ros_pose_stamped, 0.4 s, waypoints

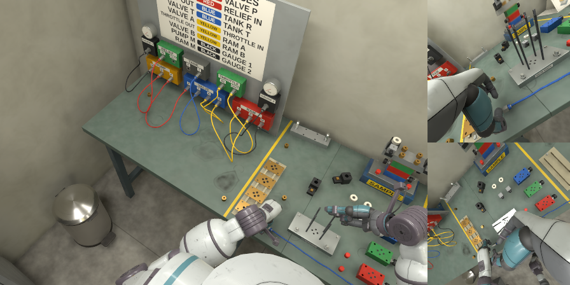R 585 -16 1084, -14 90 -41, 39 -33 -86, 15, tips 21 33 153, 23 83 155, 8 54 93. L 549 160 837, 4 -1 -100, -100 5 -4, 15, tips 24 -33 133, 25 -84 135, 8 -54 93. Base. Camera -13 57 2067, 50 32 -80, 56 -83 2
right_pose: {position: {x: 0.5854, y: -0.0157, z: 1.0837}, orientation: {x: -0.813, y: -0.206, z: -0.050, w: 0.542}}
right_gripper: {position: 0.0152}
right_thumb: {thumb_x: 0.0213, thumb_y: 0.0328, thumb_z: 0.1532}
right_index: {index_x: 0.0231, index_y: 0.0827, index_z: 0.1548}
right_middle: {middle_x: 0.0083, middle_y: 0.0542, middle_z: 0.0930}
left_pose: {position: {x: 0.5490, y: 0.1601, z: 0.8369}, orientation: {x: -0.690, y: 0.724, z: -0.016, w: 0.011}}
left_gripper: {position: 0.0153}
left_thumb: {thumb_x: 0.0241, thumb_y: -0.0332, thumb_z: 0.1329}
left_index: {index_x: 0.0255, index_y: -0.0836, index_z: 0.1354}
left_middle: {middle_x: 0.0084, middle_y: -0.0543, middle_z: 0.0927}
base: {forward: 0.0000, left: 0.0000, turn_left: 0.000}

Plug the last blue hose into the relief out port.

right_pose: {position: {x: 0.5855, y: -0.0153, z: 1.0834}, orientation: {x: -0.813, y: -0.207, z: -0.051, w: 0.541}}
right_gripper: {position: 0.0151}
right_thumb: {thumb_x: 0.0215, thumb_y: 0.0334, thumb_z: 0.1529}
right_index: {index_x: 0.0227, index_y: 0.0827, index_z: 0.1544}
left_pose: {position: {x: 0.5449, y: 0.1643, z: 0.7961}, orientation: {x: -0.686, y: 0.727, z: -0.016, w: 0.011}}
left_gripper: {position: 0.0151}
left_thumb: {thumb_x: 0.0240, thumb_y: -0.0332, thumb_z: 0.1329}
left_index: {index_x: 0.0257, index_y: -0.0828, index_z: 0.1353}
left_middle: {middle_x: 0.0083, middle_y: -0.0543, middle_z: 0.0925}
base: {forward: 0.0000, left: -0.0001, turn_left: 0.000}
